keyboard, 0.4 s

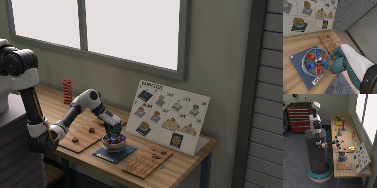R -135 912 1622, 0 100 0, 99 0 -13, 9, tips 15 30 125, 16 64 125, 7 43 68, -10 41 60, -22 41 54. Base. Camera 1028, 0 40 92, 100 0 0

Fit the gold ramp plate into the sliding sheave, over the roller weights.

> a1 r17 w8 x1 middle -1 -1 1 ring 0 -1 4 little 0 0 3
